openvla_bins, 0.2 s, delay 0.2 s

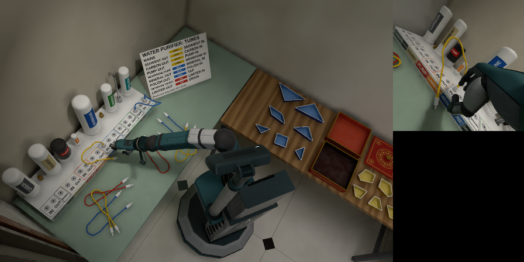R -393 103 1537, -44 37 82, -88 -38 -29, 16, tips 17 26 106, 17 69 108, 7 44 74. Base. Camera 1580, 11 -45 -89

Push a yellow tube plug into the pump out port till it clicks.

126 130 126 156 129 106 41 128 128 128 128 128 128 128 128 128 128 128 128
